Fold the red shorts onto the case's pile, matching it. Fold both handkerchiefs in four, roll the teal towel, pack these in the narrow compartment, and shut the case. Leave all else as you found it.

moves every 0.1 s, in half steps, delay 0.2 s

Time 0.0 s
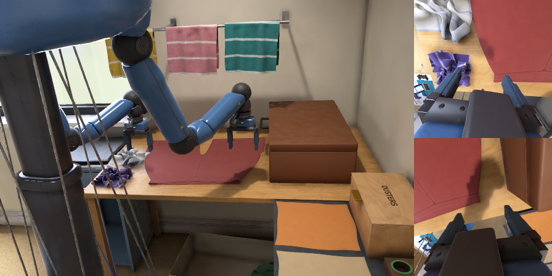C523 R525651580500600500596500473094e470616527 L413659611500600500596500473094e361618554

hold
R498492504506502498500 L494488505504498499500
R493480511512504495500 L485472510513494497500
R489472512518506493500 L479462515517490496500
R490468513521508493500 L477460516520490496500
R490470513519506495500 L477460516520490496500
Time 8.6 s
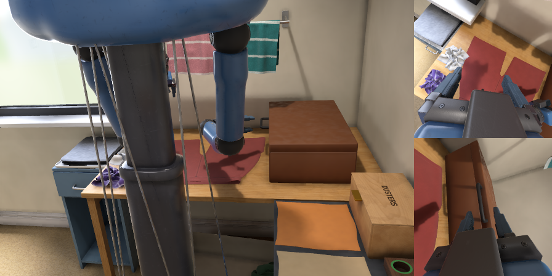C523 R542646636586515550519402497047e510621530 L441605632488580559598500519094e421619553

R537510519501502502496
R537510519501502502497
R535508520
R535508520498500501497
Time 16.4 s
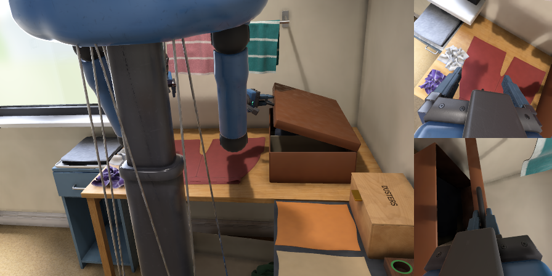C523 R563620643586516549520402497016e514620534 L441605632488580559598500519094e421619553

R506488498
R506488498
R506488498
R506488498
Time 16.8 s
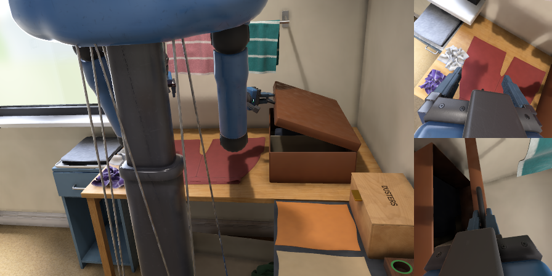C523 R564618643586516549520402497016e514620534 L441605632488580559598500519094e421619553

R506488498
R506488498
R506488498
R506488498
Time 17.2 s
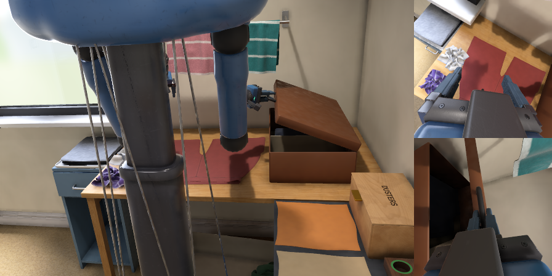C523 R565616643586516549520402497016e514620535 L441605632488580559598500519094e421619553

R506488498
R506488498
R506488498
R506490498
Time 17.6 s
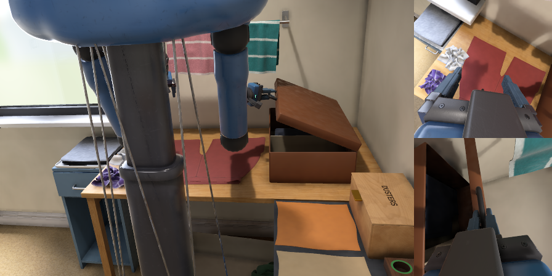C523 R566613642586516549520402497016e515620535 L441605632488580559598500519094e421619553

R506490498
R506488498
R506488498
R506488498
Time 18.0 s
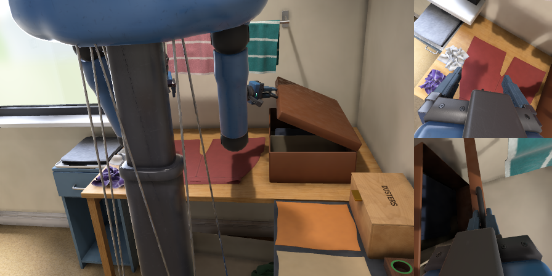C523 R567611642586516549520402497016e515620535 L441605632488580559598500519094e421619553

R506488498
R506490498
R506490498
R506488498
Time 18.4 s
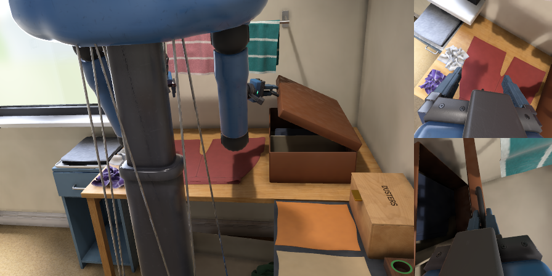C523 R568609642586516549520402497016e515620536 L441605632488580559598500519094e421619553

R507488496
R507488496
R507488496
R506490498
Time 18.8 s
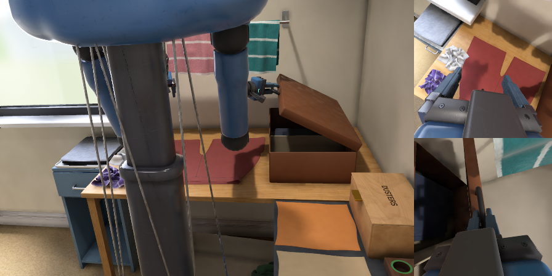C523 R570607642586516549520402497016e515620536 L441605632488580559598500519094e421619553

R506490498
R507488496
R507488496
R507490496
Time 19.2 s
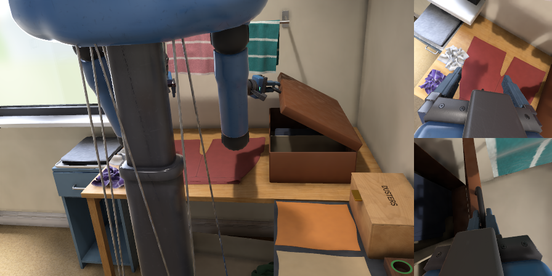C523 R571605642586516549520402497016e516620536 L441605632488580559598500519094e421619553

R507488496
R507488496
R507490496
R507490496
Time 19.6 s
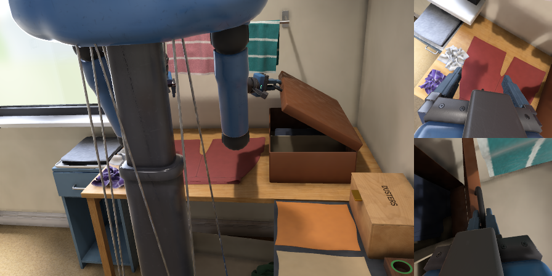C523 R572603641586516549520402497016e516620537 L441605632488580559598500519094e421619553

R507490496
R507490496
R507490496
R507490496
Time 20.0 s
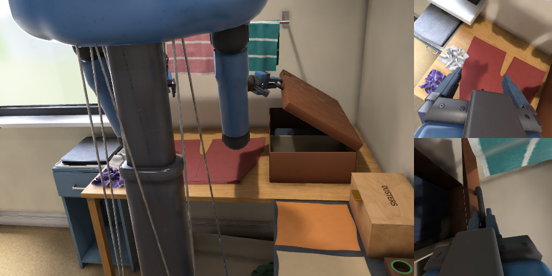C523 R574601641586516549520402497016e516619537 L441605632488580559598500519094e421619553

R506492498
R503496497
hold
hold
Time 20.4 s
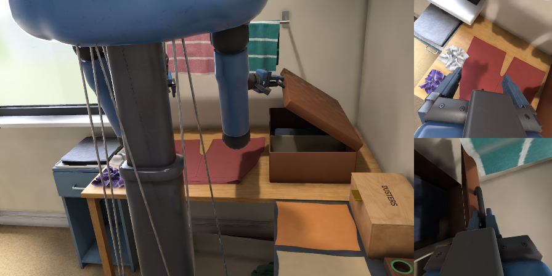C523 R575599641586516549520402497016e517619538 L441605632488580559598500519094e421619553

R503496497
R505494496
R507490496
R509490495
R509490495
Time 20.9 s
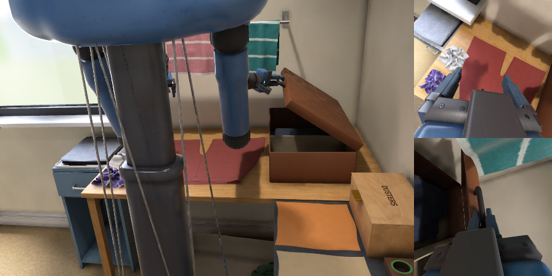C523 R576598641586516549520402497016e517619538 L441605632488580559598500519094e421619553

R509490495
R509490495500502500500
R509490495
R509490495
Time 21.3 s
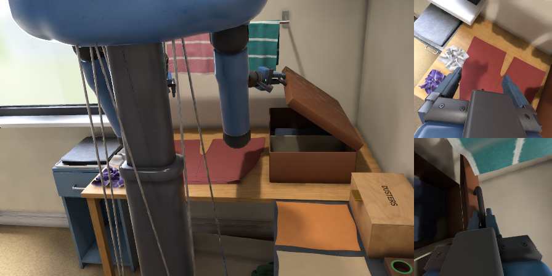C523 R577596641586516549519402497016e517619539 L441605632488580559598500519094e421619553

R509490495
R509490495
R509490495
R509490495
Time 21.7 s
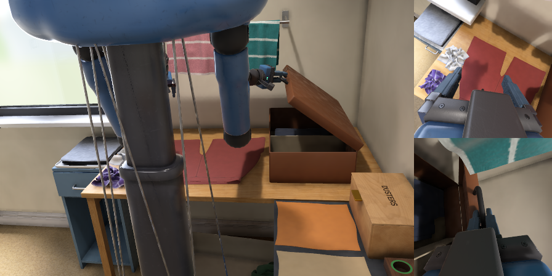C523 R579594640586516549519402497016e518619540 L441605632488580559598500519094e421619553

R511490494
R511492494
R509492495
R509492495
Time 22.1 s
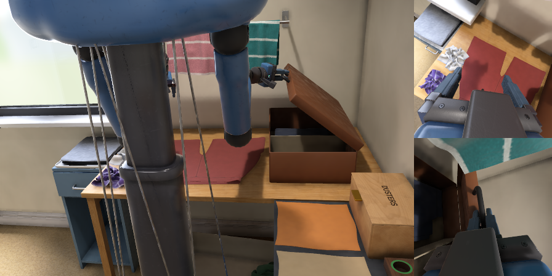C523 R581592640586516549519402497016e518619540 L441605632488580559598500519094e421619553

R512492495
R512492495
R511492494
R511492494
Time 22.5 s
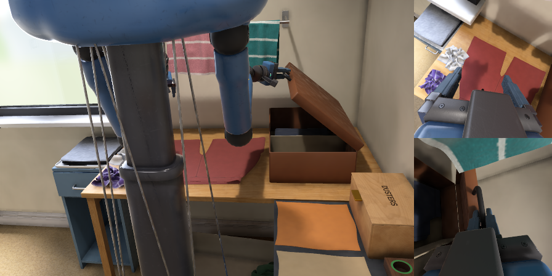C523 R582591640586515549519402497016e519618541 L441605632488580559598500519094e421619553

R512492495
R512492495
R512492495
R512492495
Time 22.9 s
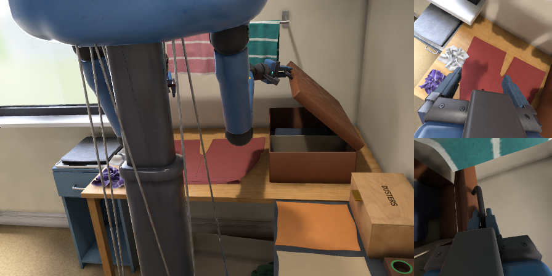C523 R584589639586515549519402497016e520618542 L441605632488580559598500519094e421619553

R512492495
R511494494
R511494494
R512494495
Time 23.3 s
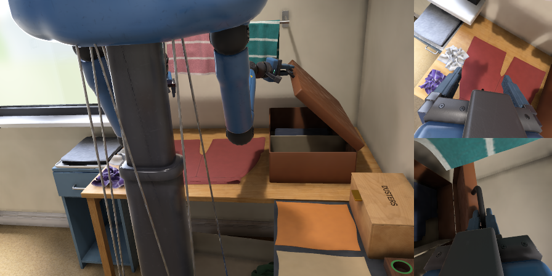C523 R586587639586515549519402497016e520618543 L441605632488580559598500519094e421619553

R512492495
R512494495
R512494495
R512494495
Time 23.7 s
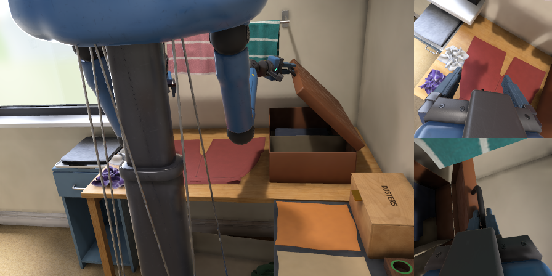C523 R588585639586515549519402497016e521617543 L441605632488580559598500519094e421619553

R512494495
R512494495
R512494495
R512494495
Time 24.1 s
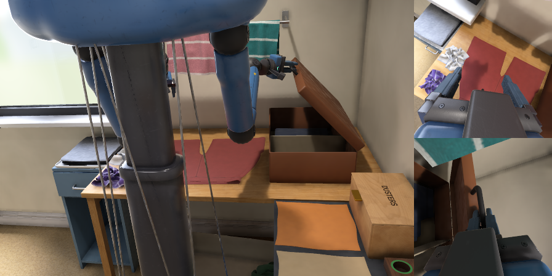C523 R590584638586515549519402497016e522617544 L441605632488580559598500519094e421619553

R513494494
R513494494
R512494495
R512494495
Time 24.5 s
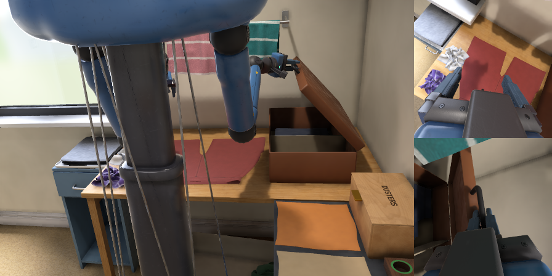C523 R592582638586515549519402497016e523617545 L441605632488580559598500519094e421619553

R512494495
R512496495
R513496494
R513494494
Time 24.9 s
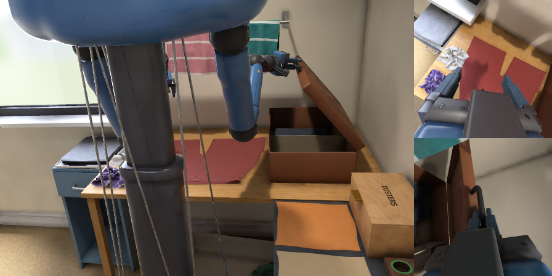C523 R594581638586515549519402497016e524616546 L441605632488580559598500519094e421619553

R513494494
R513494494
R513496494
R512496495
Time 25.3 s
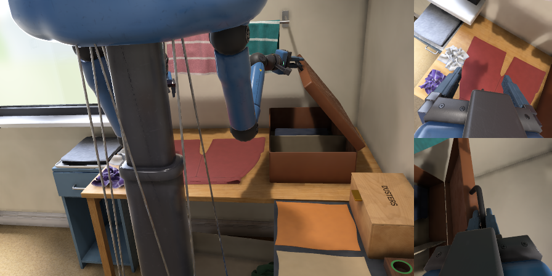C523 R596579637586515549519402497016e525616546 L441605632488580559598500519094e421619553

R512496495
R513496494
R513496494
R513496494
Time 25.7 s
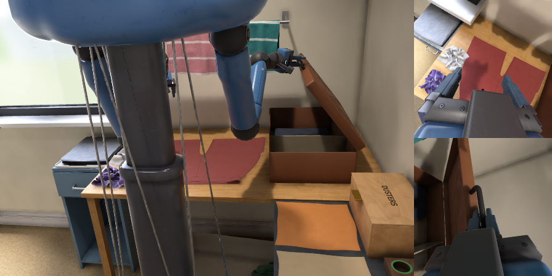C523 R598578637586515549519402497016e526616547 L441605632488580559598500519094e421619553

R513496494
R515496496
R515496496
R513498494
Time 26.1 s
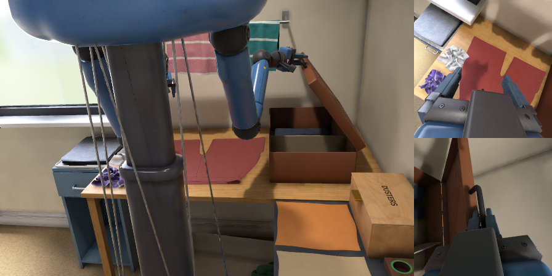C523 R600577637586515549519402497016e527615548 L441605632488580559598500519094e421619553

R512498495
R515498496
R515498496
R512498495
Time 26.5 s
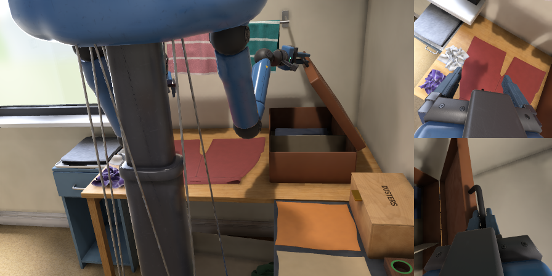C523 R602575636586515549519402497016e528615549 L441605632488580559598500519094e421619553

R512498495
R515498496
R515498496
R515498496
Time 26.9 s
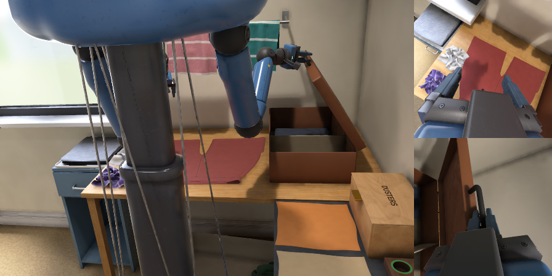C523 R604574636586515549519402497016e529614549 L441605632488580559598500519094e421619553

R515498496
R515500496
R515500496
R515500496
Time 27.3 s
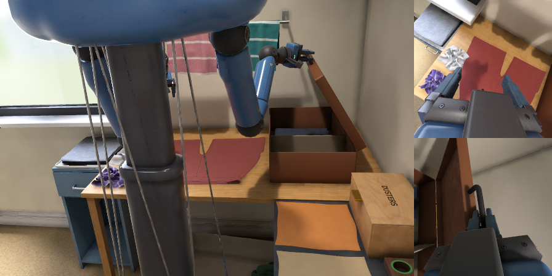C523 R607573636586515549519402497016e530614550 L441605632488580559598500519094e421619553

R515500496
R515500496
R515500496
R515500496
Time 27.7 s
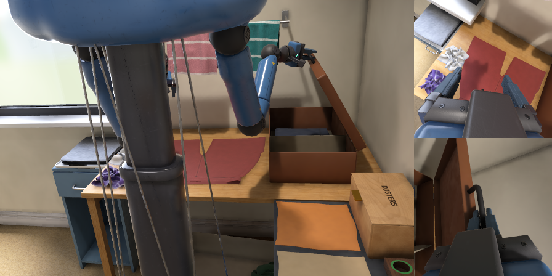C523 R609572635586515549519402497016e532613551 L441605632488580559598500519094e421619553

R499504498
hold
hold
hold
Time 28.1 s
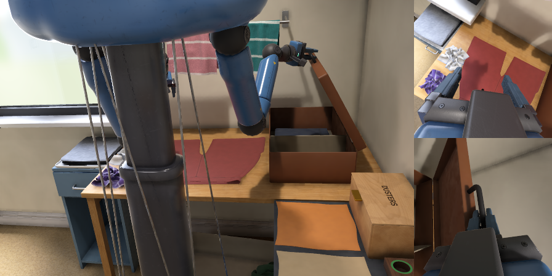C523 R609572635586515549519402497016e532613551 L441605632488580559598500519094e421619553

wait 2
R505504496
R510504497
R515502496
R515502496
R516502494
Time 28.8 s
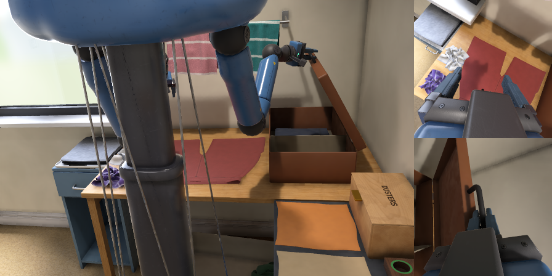C523 R610571635586515549519402497016e532613551 L441605632488580559598500519094e421619553

R516502494501498502500
R515504496
R515504496
R517502496
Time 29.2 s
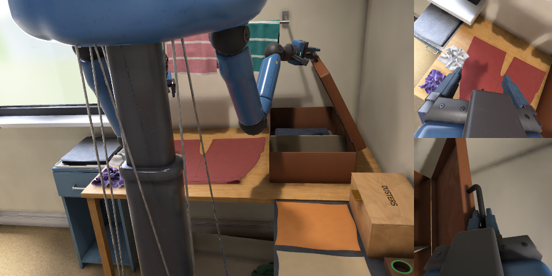C523 R612571635586515550519402496017e533613551 L441605632488580559598500519094e421619553

R517502496
R515504496
R515504496
R516504494
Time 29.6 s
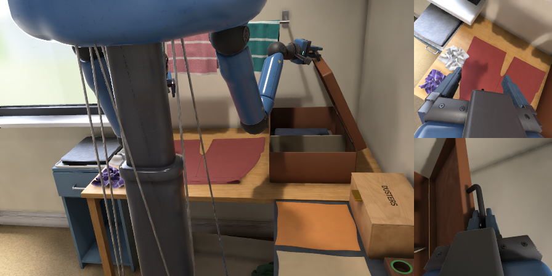C523 R614570634586515550519402496016e535612552 L441605632488580559598500519094e421619553

R516504494
R517504496
R517504496
R515504496
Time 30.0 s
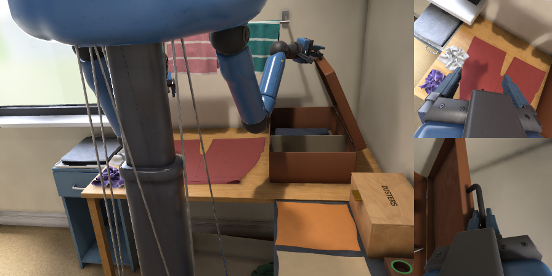C523 R617569634586515550519402496016e536611552 L441605632488580559598500519094e421619553

R515504496
R516504497
R516504497
R515506496
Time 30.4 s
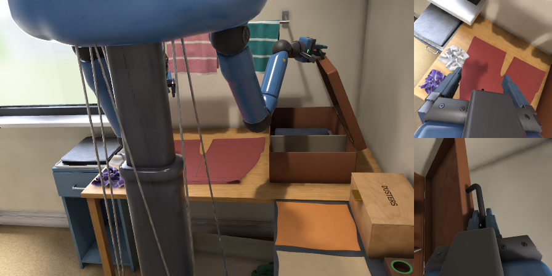C523 R619568633586515549519402496016e537611552 L441605632488580559598500519094e421619553

R515506496
R517506496
R517506496
R516506497
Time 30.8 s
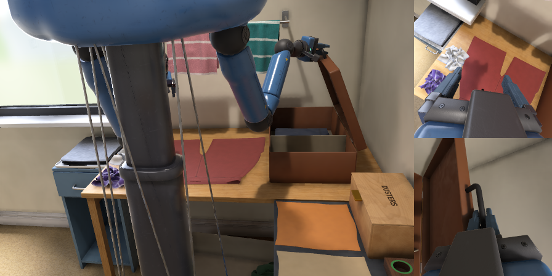C523 R621567633586515550519402496016e539610553 L441605632488580559598500519094e421619553

R516506497
R516506497
R516506497
R516508497
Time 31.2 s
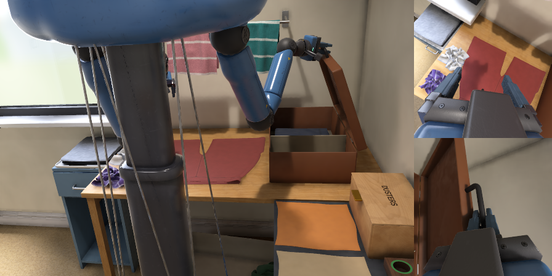C523 R624566633586515550519402496016e540610553 L441605632488580559598500519094e421619553

R515508496
R515508496
R517508496
R517508496
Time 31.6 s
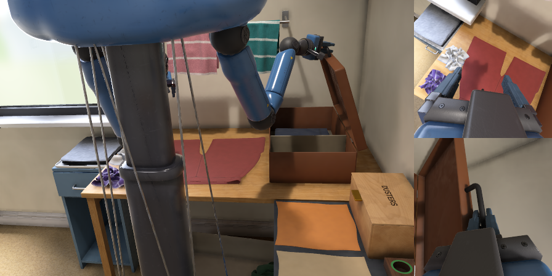C523 R626566632586515550519402496016e541609553 L441605632488580559598500519094e421619553

R517508496
R517508496
R516508497
R516508497
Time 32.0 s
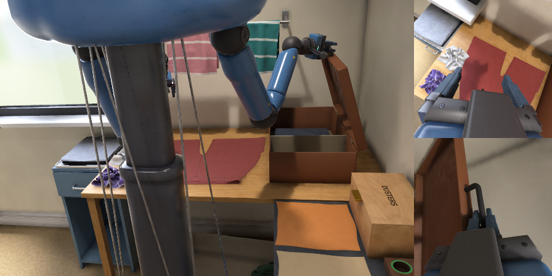C523 R629565632586515550519402496016e543608554 L441605632488580559598500519094e421619553

R516510497
R516510497
R516510497
R517510496
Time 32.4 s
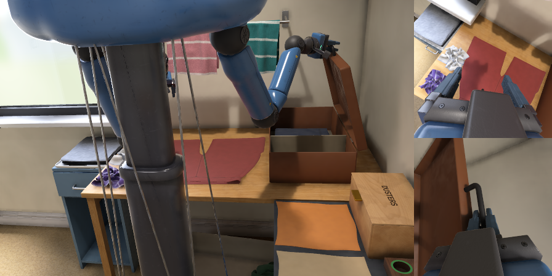C523 R631565632586515550519402496016e544608554 L441605632488580559598500519094e421619553

R517510496
R516510497
R515512496
R516512497
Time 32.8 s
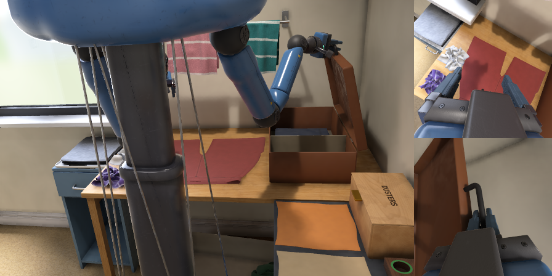C523 R634564631586515549519402496016e546607554 L441605632488580559598500519094e421619553

R517512496
R517512496
R517512496
R516512497
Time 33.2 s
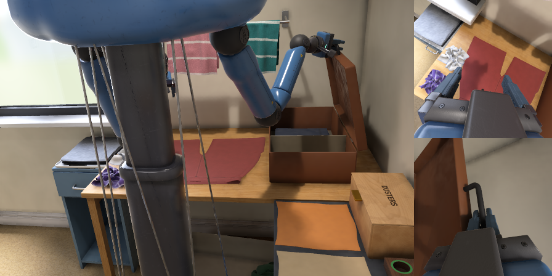C523 R636564631586515550519402496016e547606554 L441605632488580559598500519094e421619553

R516512497
R516512497
R516514497
R516514497
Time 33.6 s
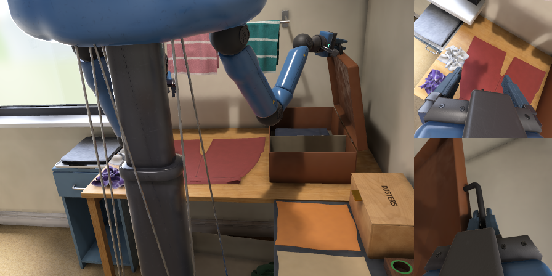C523 R638563630586515550519402496016e549606554 L441605632488580559598500519094e421619553

R516514497
R516514497
R516514497
R516514497
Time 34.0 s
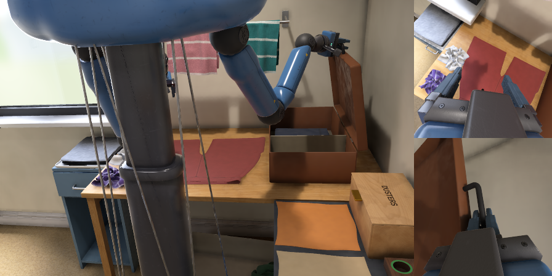C523 R641563630586515550519402496016e550605554 L441605632488580559598500519094e421619553

R516514497
R516516497
R516516497
R517516496
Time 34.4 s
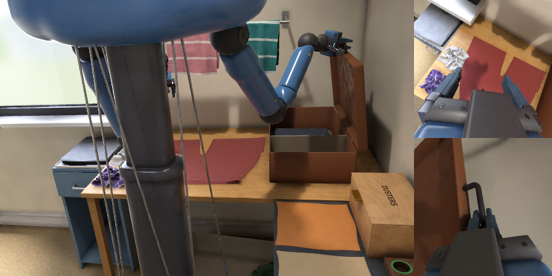C523 R643563629586515550519402496016e551604555 L441605632488580559598500519094e421619553

R517516496
R516516497
R515516496
R515518496
